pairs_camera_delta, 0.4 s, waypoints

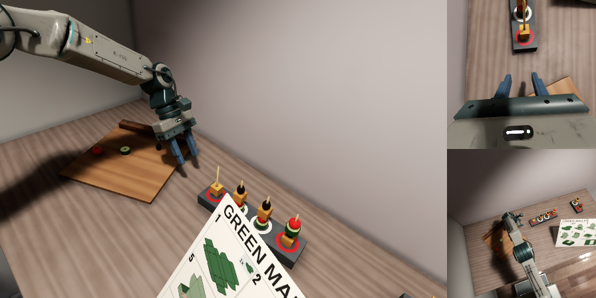R -103 19 718, 32 90 30, -63 44 -64, 43. Base. Camera 547, 8 -79 -61

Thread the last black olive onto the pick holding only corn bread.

position x=-109 y=-69 z=+95 rotation rx=+0.0 ry=+0.0 rz=+0.1 | base forward=+0 left=+0 turn_left=+0.0
